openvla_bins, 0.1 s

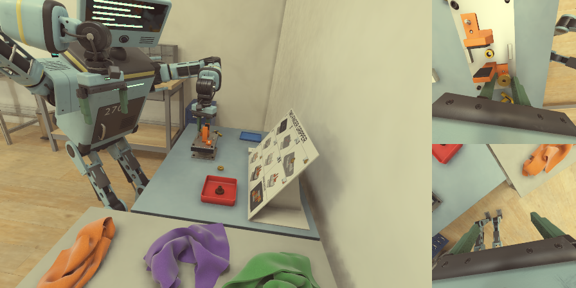R -321 -88 662, -6 89 44, -50 36 -79, 110. L -63 -72 1095, -7 90 44, -89 -25 37, 33. Base. Camera 531, 7 -89 -45

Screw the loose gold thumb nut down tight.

128 128 128 128 128 128 255 128 128 128 131 91 109 95 128 128 128
